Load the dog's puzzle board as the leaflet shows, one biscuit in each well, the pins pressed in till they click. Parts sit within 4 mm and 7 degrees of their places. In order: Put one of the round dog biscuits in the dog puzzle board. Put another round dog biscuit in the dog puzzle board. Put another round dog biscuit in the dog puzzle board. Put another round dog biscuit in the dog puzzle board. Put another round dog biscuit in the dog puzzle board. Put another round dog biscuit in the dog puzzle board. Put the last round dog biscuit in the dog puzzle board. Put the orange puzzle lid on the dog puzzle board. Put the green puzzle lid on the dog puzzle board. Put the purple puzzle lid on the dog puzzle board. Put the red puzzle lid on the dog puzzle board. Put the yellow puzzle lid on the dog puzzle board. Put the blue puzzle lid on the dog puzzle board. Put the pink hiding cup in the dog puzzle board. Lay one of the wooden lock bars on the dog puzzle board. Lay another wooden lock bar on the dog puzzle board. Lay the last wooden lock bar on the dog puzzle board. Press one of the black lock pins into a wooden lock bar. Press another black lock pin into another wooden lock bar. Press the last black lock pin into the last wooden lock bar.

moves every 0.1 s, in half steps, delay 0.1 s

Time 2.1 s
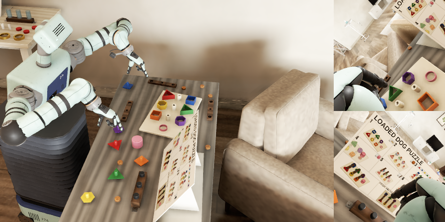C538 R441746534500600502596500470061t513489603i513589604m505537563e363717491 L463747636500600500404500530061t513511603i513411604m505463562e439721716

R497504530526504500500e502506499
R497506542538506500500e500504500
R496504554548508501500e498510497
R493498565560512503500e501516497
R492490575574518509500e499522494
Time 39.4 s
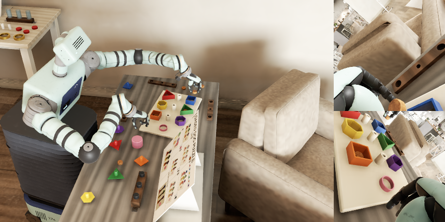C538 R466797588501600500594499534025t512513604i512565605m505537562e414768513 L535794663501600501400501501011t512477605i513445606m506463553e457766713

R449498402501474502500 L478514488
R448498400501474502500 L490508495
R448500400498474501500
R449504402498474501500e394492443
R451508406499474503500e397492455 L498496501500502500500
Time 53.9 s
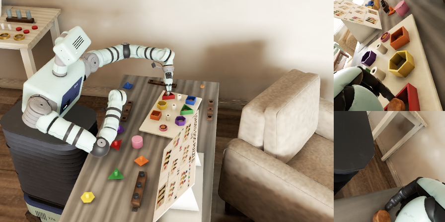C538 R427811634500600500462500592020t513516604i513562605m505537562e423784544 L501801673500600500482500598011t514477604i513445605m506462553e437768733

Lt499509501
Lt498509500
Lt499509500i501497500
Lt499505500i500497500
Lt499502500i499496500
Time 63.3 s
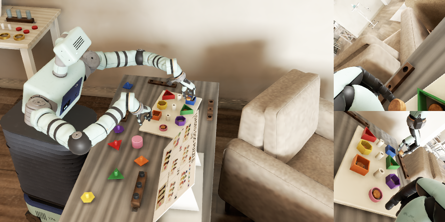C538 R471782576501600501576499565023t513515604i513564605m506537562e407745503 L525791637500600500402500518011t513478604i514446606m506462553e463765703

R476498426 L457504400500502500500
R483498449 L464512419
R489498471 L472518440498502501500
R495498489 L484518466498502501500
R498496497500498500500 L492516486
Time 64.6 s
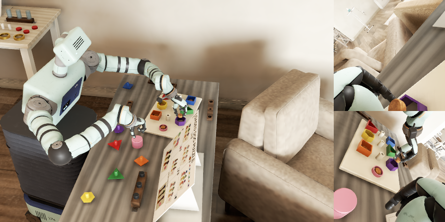C538 R467783564500600501575500566023t513515604i513564605m506537562e398746497 L517796617500600500402500519011t513478604i514446606m506462553e467769690

hold
L498496501
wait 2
Rt500497501i500504501m499500504 Lt502488497i501511496
Rt500489501i501512501m499503518
Rt500484501i503517501m498521536
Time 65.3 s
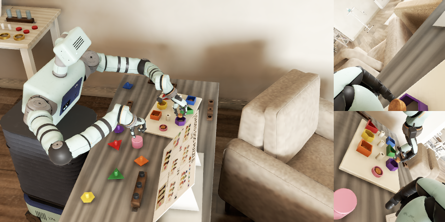C538 R467783564500600501575500566028t513512605i513568606m505536568e398746497 L517796617500600500402500519011t514478604i513446605m506462553e467769690

Rt500482499i504520498m498541537
Rt500484498i504514498m499549525
Rt500489498
hold
Rm500507499
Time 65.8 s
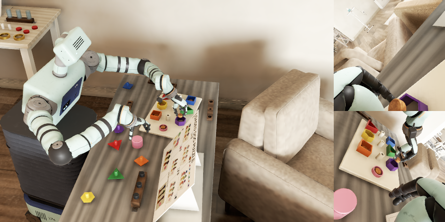C538 R467783564500600501575500566081t513490603i518588604m503587606e398746497 L517796617500600500402500519011t514478604i513446605m506462553e467769690

Rm500503499
L498498501
L500506500
L502514499
L502516499
L500512500
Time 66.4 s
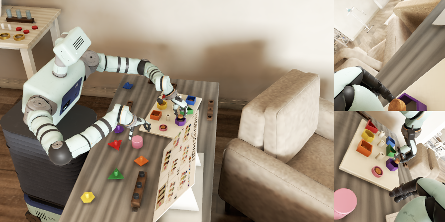C538 R467783564500600501575500566081t513490603i518589604m503590605e398746497 L518799617500600500402500519011t514478604i513446605m506462553e466771689

L500506500
L498502501
hold
hold
hold
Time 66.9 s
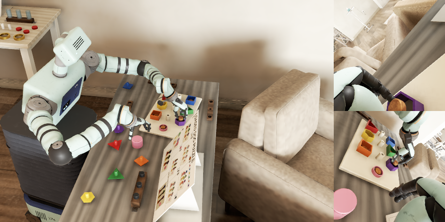C538 R467783564500600501575500566081t513490603i518589604m503590605e398746497 L518801617500600500402500519011t514478604i513446605m506462553e466772689

Lt497508500i499497500
Lt497509500
Lt498509500
Lt499509500i500497500
Lt499509500i500497500
Lt499507500i500496500
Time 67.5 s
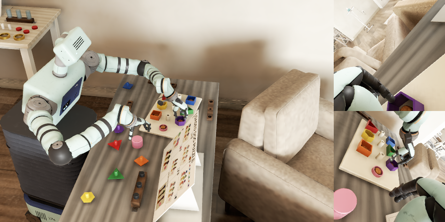C538 R467783564500600501575500566081t513490603i518589604m503590605e398746497 L518801617500600500402500519023t511488604i512443605m506462553e466771689

Lt500501499i500496500
Lt500497500i500495501
Li500494501
Li500494500
Li502497500
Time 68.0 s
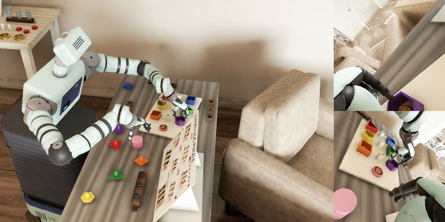C538 R467783564500600501575500566081t513490603i518589604m503590605e398746497 L518801617500600500402500519027t511489604i512436606m506462553e466772689

Li502497500
R497498499t500502501i500494501m500497500 L498494501t502496500i500502500m500501510
R501508490500498500500t500508501i500489501m500491500 L498484504500502500500i499504500m500501509
R503520477500494500500t500511501i500486501m500488500 L496472509500504500500t502492499i500508499m500500506
R505532462500486500500t500512501i500488500m500488500 L491466524502512499500t501499500i500501500m500500503
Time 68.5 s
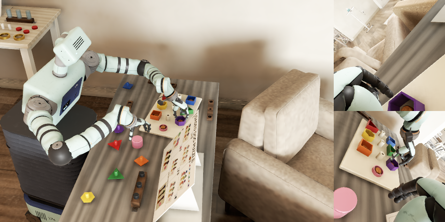C538 R468784563500600501574500567077t513493604i518580605m503584605e397748496 L518799617500600500402500521023t513486604i513437606m506464561e466770690

R506542452499480498500i500489500m500488500 L486466542500522500500
R506548452499478498500t500506499i500489500m500488500 L481472561500530500500i499497500
R505548459497480499500t500503498i500490500m500488500 L477480577500534500500
R503536475498488501500t500507499i500495500m500495500 L477486585500534500500
R500522488500494500500t500510500i500497500m500495500 L475492586498536501500
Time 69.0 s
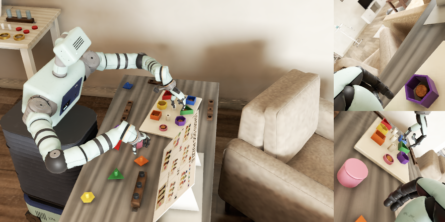C538 R470797551500600500561500579046t513506605i518563606m503566605e394756494 L513793632501600500410501544022t513485604i513437605m506464562e459766710

R497510495t500501500i500498500m500499500 L475496586499536503500t499500500
Rt500504500i500495499m500497500 L475496586501536502500e448488567
Rt500503500i500499500m500498500 L477496585500536500500e447490559
Rt500505500i500501500 L477498585500536500500
Rt500501500i500502500 L475498586501536502500
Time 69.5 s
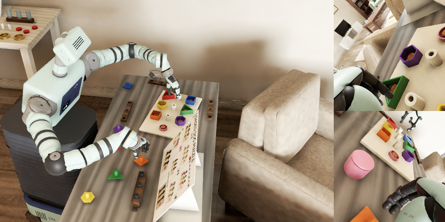C538 R469799550500600500560500580035t513514605i518560605m503562605e393757494 L506792658501600500433501574023t512485604i512437605m506464562e443761730

Rt500505500i500498500m500498500 L475498586501536502500
Rt500502500i500501500m500499500 L477498585501536502500e459498530
Rt500504500i500498500m500499500 L476498583501536502500
Rt500501500i500502500m500501500 L477498570501530502500
Ri500501500 L482498555501522502500
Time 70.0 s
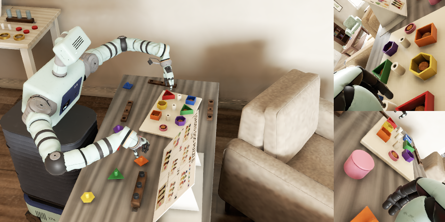C538 R470799550500600500560500580031t513517605i518560605m504561605e393757494 L501792678501600500458501591023t512485604i512437605m506464562e431759739

L486498539501516502500
L491498524
L495498510500504500500
hold
hold
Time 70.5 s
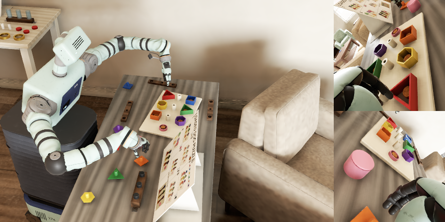C538 R470799550500600500560500580032t513517605i518561605m504562605e393757494 L499792685501600499468501595023t512485604i512437605m506464562e429760740

hold
hold
hold
L494496499
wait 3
Lt504498500i500496500m500500501
Lt525486498i501484499m499501512
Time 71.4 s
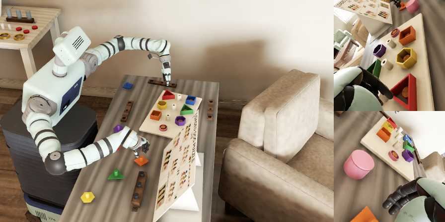C538 R470799550500600500560500580032t513517605i518561605m504562605e393757494 L498792685501600499468501595023t513485605i512436605m506464563e428760740

Lt542468488i504465493m498476538
Lt541451474i506451480m497432537
Lt518444463i507460478m499414514
Lt494453466i507480486m500432490
Lt490474480i504493494
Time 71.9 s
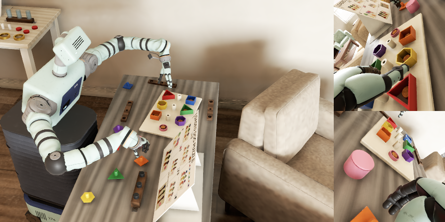C538 R470799550500600500560500580032t513517605i518561605m504562605e393757494 L498792685501600499468501595028t558425571i520384586m503385598e428760740

Lt497492493i503500500m501492494
Lt497502504i502506506m500515509
Lt492509512i502511510m500563511
Lt483513514i502522515m501587480
Lt476514511i501518511m501569452
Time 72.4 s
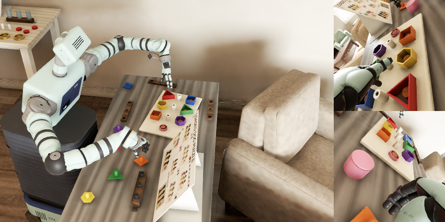C538 R470799550500600500560500580032t513517605i518561605m504562605e393757494 L498792685501600499468501595000t546423576i524393595m503436602e428760740

Lt483511504i501512506
Lt492508500i500506503
Lt498502500m500500493
Lt499502499m500499497
R497504499t500501500i500499500 L498504501t500502500i500501500
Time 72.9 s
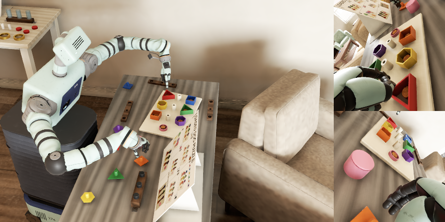C538 R470799550500600500560500580032t513517605i518561605m504562605e393757494 L499792685501600499468501595000t528433579i524407602m504466554e428760740

R497518499t500506499i500497500m500499500 L498516504503498501500m500500499
R497528499t500503500i500498500m500498500 L498528504t500501500
R496526498m500499500 L497534502
R497520499498498501500t500505499i500496499m500497499 L497534499
R497514499t499500500i500499500m499500500 L497530499
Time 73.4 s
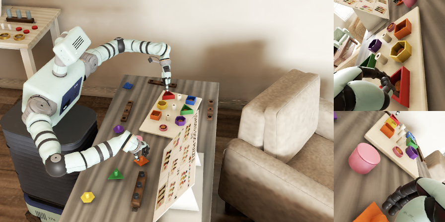C538 R469806550500600500560500580026t513521604i518559605m504560605e393761495 L499801686500600501467500594000t528434579i524407602m504466554e428765740

R497508499t500504499i500497500m500499500 L497522499
Rt500497501i500501501m500499501 L497516499
Rt500498500 L496508500
Ri500501500 L496502500
Rt500499500m500499500 L497500499
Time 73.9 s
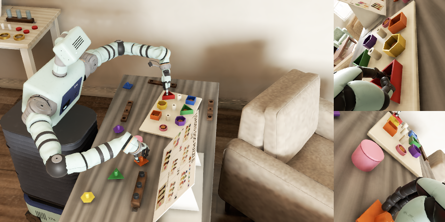C538 R469807550499600499559501580025t513521604i518558606m503559606e393761495 L499805686500600501467500594000t528434579i524407602m504466554e427767739

hold
hold
L497498499498502501500
L498498501
L500498500
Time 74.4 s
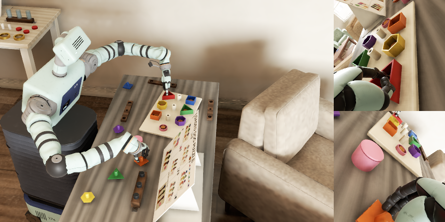C538 R469807550499600499559501580025t513521604i518558605m503558606e393761495 L499806686500600500468500595000t528434579i524407602m504466554e428768739

L503496501i500501500
hold
L501498502
Li499501501
L497496499
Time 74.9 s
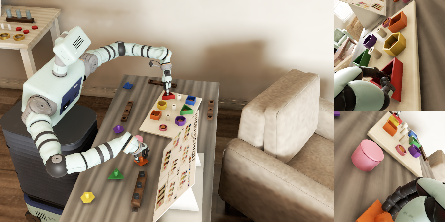C538 R469807549499600499559501580025t513521604i518558605m503558606e393761495 L500806686500600500468500595000t528434579i525408602m504466554e428768739

L497490499i499501501
L497482499
L497470499
L497460499i500499499
L497448499
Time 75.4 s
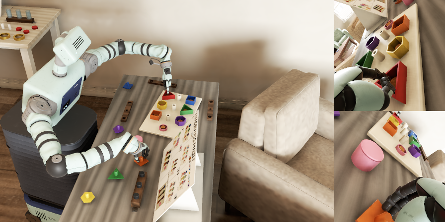C538 R469807550499600499559501580025t513521604i518558605m503558606e393761495 L500799686500600500468500595000t528434579i524408602m504466554e429765739

L497442499
L497442499
L497448499
L497470502
L496488500
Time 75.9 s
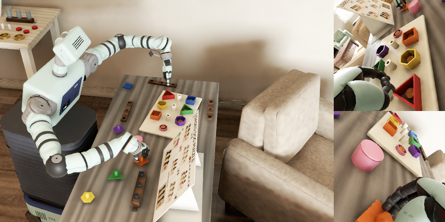C538 R469807549499600499559501580025t513521604i518558605m503558606e393761495 L500788686500600500468500595000t528434579i524408602m504466554e430757740

hold
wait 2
Lt499505507i499501501m500501504
Lt497521519i497502502m500499521
Lt492553527i495503502m499478544
Lt489560520i495503502m499450546
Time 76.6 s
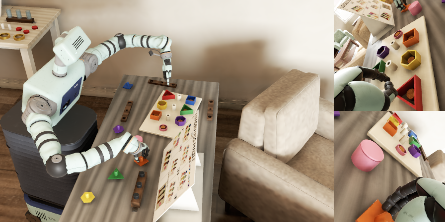C538 R469807550499600499559501580025t513521604i518558605m503558606e393761495 L500788686500600500468500595017t524464603i520409603m504460586e430757740

Lt488557507m499451531
Lt492530499
Lt495518496m500485500
Lm500490499
hold
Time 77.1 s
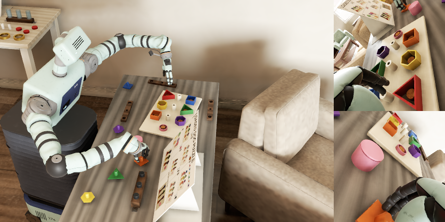C538 R469807549499600499559501580025t513521604i518558605m503558606e393761495 L500788686500600500468500595081t513509603i518411604m503413605e430757740

hold
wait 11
Rt500504500i500495500m500495500
Rt500505500m500494500
Rt500505500i500495500m500494500
Rt500504500i500494500m500494500
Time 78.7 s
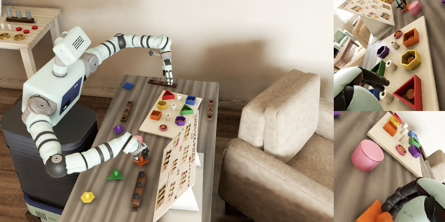C538 R469807550499600499559501580017t513524604i518554605m503554606e393761495 L500788686500600500468500595081t513510603i518411604m503411605e430757740

Rt500504500i500495500m500494500
Rt500504500i500494500m500494500
Rt500501499i500498499m500499499
Rt500505498i500496498m500499498
Rt501510497i499495498m500498498
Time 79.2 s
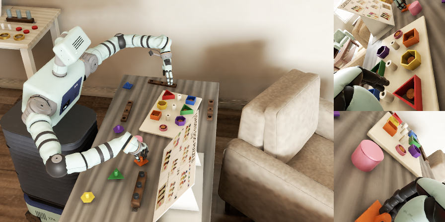C538 R469807550499600499559501580011t513526604i518549605m503549605e393761495 L500788686500600500468500595081t513510603i518411604m503411605e430757740

Rt501512497i499493498m500497499
R497490499
R498474501m501496498
R500456507502496499500i500492497
R501438521502492499500
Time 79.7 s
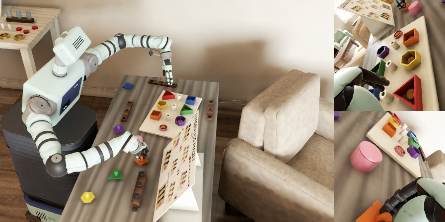C538 R469804550500600500559501581009t513528604i517550606m503549605e394759495 L500788686500600500468500595081t513510603i518411604m503411605e430757740

R506430541500488500500
R513436574500484500500
R518450602500482500500e573478549
R522470616500482500500 L498498501
R522486620502482499500
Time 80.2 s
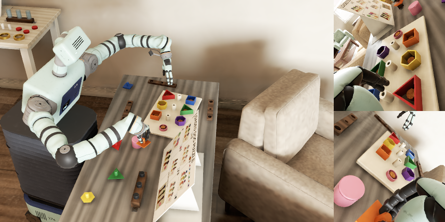C538 R473789569500600499547501588009t513527604i518549605m504549605e409753505 L500788686500600500468500595081t513510603i518411604m503411605e430757740

R521494618502482499500
R519496620501482497500
R521496621501482497500
R522498620502482499500
R522502620502482499500
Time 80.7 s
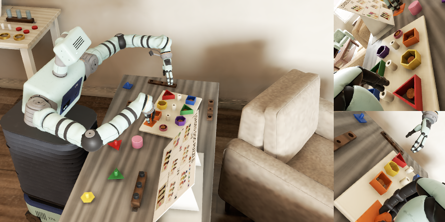C538 R481788606499600499529501596009t513527604i518549605m504549605e427753530 L500788686500600500468500595081t513510603i518411604m503411605e430757740

R519508611502484496500
R515514589502486496500
R511516564501490497500
R505518535501494497500m500497499
R499516514
